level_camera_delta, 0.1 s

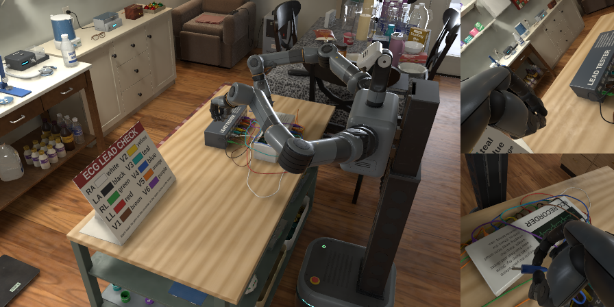R 191 979 1838, 25 94 23, 6 22 -97, 0, tips 16 34 107, 25 54 109, 6 45 63, -14 43 57. L -36 840 1469, -11 98 16, 59 20 -78, 0, tips 16 -42 123, 24 -53 125, 6 -52 125, -13 -52 121. Base. Camera 1129, 0 57 82, 100 0 0

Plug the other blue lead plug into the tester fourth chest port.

R491496511505467501500t504516492i499486490m500500501r500499500 L500500500t501496499i500503500m500501500r500500500
